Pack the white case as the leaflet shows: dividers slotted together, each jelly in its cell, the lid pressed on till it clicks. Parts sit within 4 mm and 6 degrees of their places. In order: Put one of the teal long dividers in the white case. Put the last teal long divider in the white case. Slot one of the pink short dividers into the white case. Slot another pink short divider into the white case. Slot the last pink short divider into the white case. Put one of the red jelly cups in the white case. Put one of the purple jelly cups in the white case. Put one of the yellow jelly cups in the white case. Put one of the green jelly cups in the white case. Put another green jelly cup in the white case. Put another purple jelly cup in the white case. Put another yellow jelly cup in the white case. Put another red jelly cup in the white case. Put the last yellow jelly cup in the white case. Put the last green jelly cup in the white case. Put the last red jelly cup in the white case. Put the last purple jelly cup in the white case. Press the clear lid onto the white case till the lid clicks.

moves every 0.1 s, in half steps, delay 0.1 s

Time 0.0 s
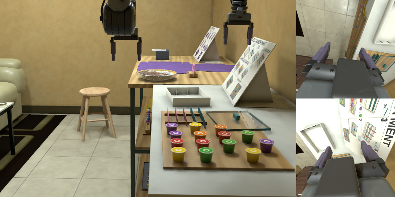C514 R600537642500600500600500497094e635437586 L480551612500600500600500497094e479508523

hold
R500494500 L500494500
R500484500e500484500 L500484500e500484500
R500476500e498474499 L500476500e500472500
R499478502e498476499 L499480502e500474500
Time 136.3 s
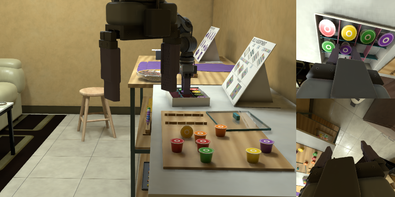C514 R497533380500600500419500441094e435432403 L545592640500600500507500400039e491475617

hold
hold
hold
L498474499
L499450497
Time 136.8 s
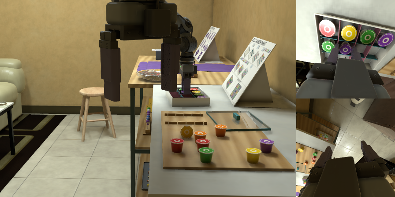C514 R498533380500600500419500441094e435432403 L545592640500600500507500400042e491475616

L499464502e489470522
L502490501e510464533
L503498499e522462537
Le524460535
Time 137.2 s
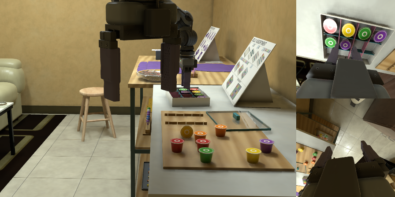C514 R497533380500600500419500441094e435432403 L545585640500600500508500400042e489469621

Le527460532
L497490489500504500514e517464526
L496472467501508503500e494468517
L492472442503516505500
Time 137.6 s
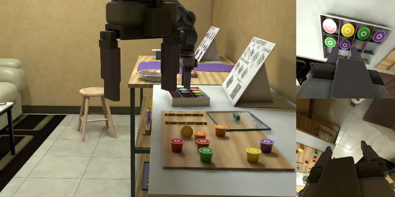C514 R498533380500600500419500441094e435432403 L545584639500600500506500400042e494460628

L490486423506526508500
L488498410508530509500
L488500401508532509500
L485500398509532511500
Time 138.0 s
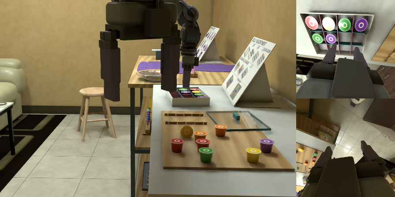C514 R498533380500600500419500441094e435432403 L543580623495600505489505401056e492458629

L487500399509532511500
L489500398507532511500
L487500399507532511500
L487500399507532511500
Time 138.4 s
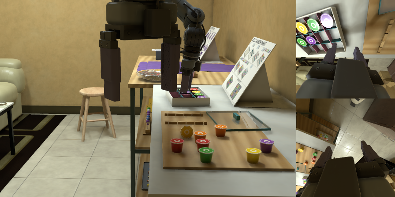C514 R498533380500600500419500441094e435432403 L540580600489598513464509407056e498464627

L488500397507532511500
L489500398509532511500
L489500399509532511500
L489500417508526509500
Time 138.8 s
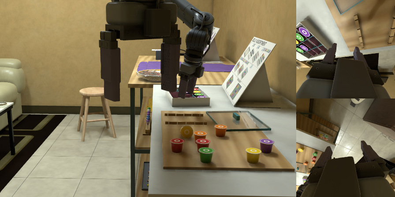C514 R498533380500600500419500441094e435432403 L537580577486596523441510420056e507478617

L494500448504516506500
L500502454499510504500e561516476
L497502463499510504500e637484501
L498498480503508503500e637474499
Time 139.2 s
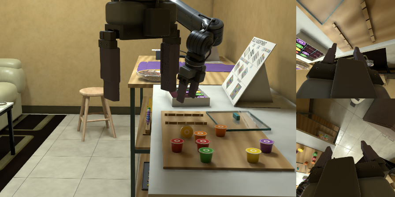C514 R497533380500600500419500441094e435432403 L536580562486595527429509430056e515488605

L496498488505506504500e590486481
L490500478503508505500e567496469
L493500470503508505500e569496462
L497500459503512505500e589494441
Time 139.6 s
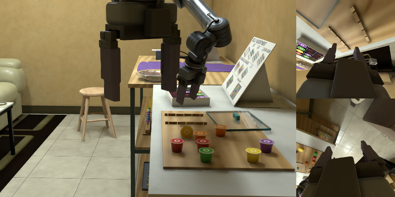C514 R497533380500600500419500441094e435432403 L535580557486594531424510435056e538485602

L495500446504516508500e600492415
L494498441504518508500e592490400
L493498439506520508500e576490390
L492498434506522508500e559492378
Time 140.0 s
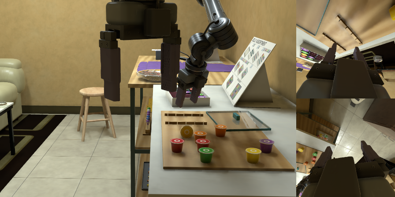C514 R498533380500600500419500441094e435432403 L534580546486593535417508445056e558483585

L493498426506522508500e544490373
L491500417508526509500e529488360
L489498406508530509500e513486346
L491498413508532509500e496482358
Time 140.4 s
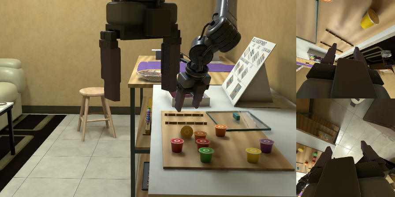C514 R498533380500600500419500441094e435432403 L533580530487590542408505461056e569481557

L495498433510532509500e484480381
L497502446506522508500e479484409
L495508450501510503500e480488432
L496512467e485492455
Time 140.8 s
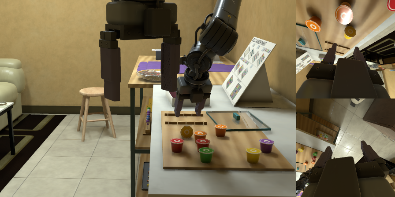C514 R498533380500600500419500441094e435432403 L531579515491587549402501481056e566477530

L496512486e493496477
L501510498e497496489
L500506500e499496491
Le499496496
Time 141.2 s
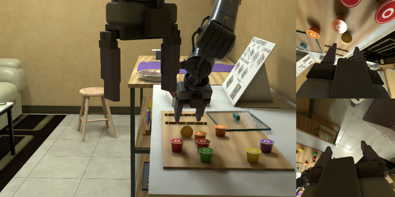C514 R498533380500600500419500441094e435432403 L531582509492587549401500483056e564476523

L500502500
hold
hold
L504488508500496500500e517490506
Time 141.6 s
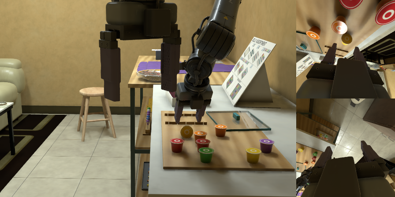C514 R498533380500600500419500441094e435432403 L531583509492587549401500483056e564475522

L510478516501490503500e529482516
L508482513501480503500
L500494506503470503500
L497500503503466503500
